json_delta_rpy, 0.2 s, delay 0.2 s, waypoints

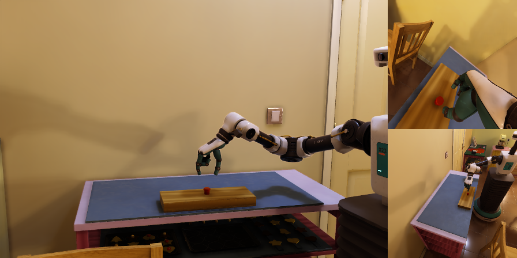R 502 -471 137, 5 0 -100, 99 -16 5, 32, tips 15 14 124, 15 79 125, 6 44 73, -10 41 64, -22 39 59. Base. Camera 1035 830 532, -34 -93 -16, -94 34 0

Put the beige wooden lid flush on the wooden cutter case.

{"arm": {"position": {"x": -0.5, "y": -0.4, "z": 11.8}, "rotation": {"roll": 0.1, "pitch": 0.1, "yaw": 0.1}, "grip": 0.35, "thumb": {"thumb_x": 0.2, "thumb_y": 0.0, "thumb_z": -0.1}, "index": {"index_x": 0.7, "index_y": 0.8, "index_z": 0.1}, "middle": {"middle_x": -0.3, "middle_y": 0.0, "middle_z": -0.1}, "ring": {"ring_x": 0.0, "ring_y": -0.4, "ring_z": 1.1}, "little": {"little_x": 0.3, "little_y": 0.0, "little_z": 0.1}}, "base": {"forward": 0.2, "left": -0.1, "turn_left": 0.0}}
